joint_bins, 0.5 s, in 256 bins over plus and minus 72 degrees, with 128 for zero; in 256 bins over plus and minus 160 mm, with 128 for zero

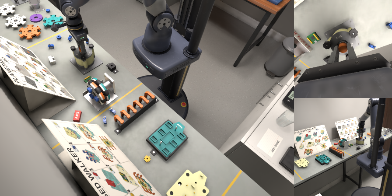R joints 18 27 100 0 52 -18, 431 -122 968, 0 -1 -100, 0 -100 1, 27. Torso joints 528. Base. Camera 627 627 1669, -35 -41 -84, -81 58 6

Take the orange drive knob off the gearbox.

128 127 127 128 130 128 0 128 128 128 128
